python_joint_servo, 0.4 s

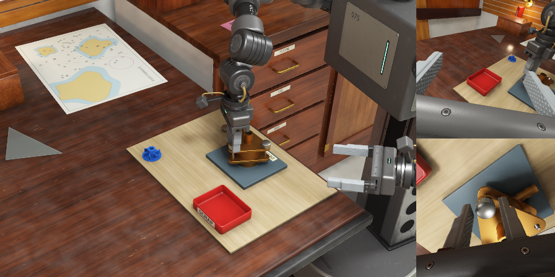R joints 110 -7 -113 75 -70 25 4, 546 21 101, 0 1 -100, -20 -98 -1, 35. L joints 6 52 33 131 -60 6 -101, 482 351 256, 74 -66 -11, -67 -74 -5, 110. Torso joints 619. Base. Camera 1146 1081 1065, -35 -71 -62, -90 44 1
right.servo_j([1.914, -0.121, -1.973, 1.317, -1.215, 0.439, 0.077])
right.gripper.move(0.035)
left.servo_j([0.103, 0.905, 0.581, 2.286, -1.046, 0.106, -1.762])
left.gripper.move(0.110)
torso.move(0.619)
base.move(0.000, 0.000, 0.000)

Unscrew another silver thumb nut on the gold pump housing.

right.servo_j([1.904, -0.122, -1.954, 1.305, -1.243, 0.433, 1.023])
left.servo_j([0.104, 0.907, 0.581, 2.287, -1.046, 0.106, -1.758])
torso.move(0.618)
